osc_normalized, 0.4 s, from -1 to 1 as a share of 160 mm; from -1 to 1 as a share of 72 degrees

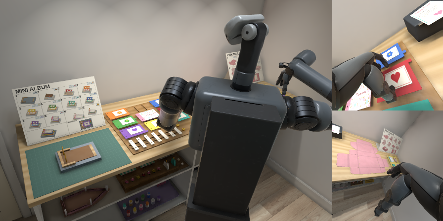R 538 -282 338, 0 0 -100, 100 0 0, 96, tips 17 -13 122, 29 106 123, 6 107 125, -18 107 121. L 654 343 38, -1 -2 -100, -55 -84 2, 38, tips 17 -9 115, 27 -83 116, 6 -44 75, -13 -40 67. Base. Camera -700 115 847, 84 15 -52, 21 -97 7

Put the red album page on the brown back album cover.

[0.000, 0.000, 0.000, 0.000, 0.000, 0.000, -1.00, 0.000, 0.000, 0.000, 0.000, 0.000, 0.000, 0.000, 0.000, 0.000, 0.000, 0.000, 0.000, -0.011, -0.037, -0.094, 0.000, 0.001, -0.025, 0.21, 0.000, 0.000, 0.000, 0.000, 0.000, 0.000, 0.000, 0.000, 0.000, 0.000, 0.000, 0.000, 0.000, 0.000, 0.000]
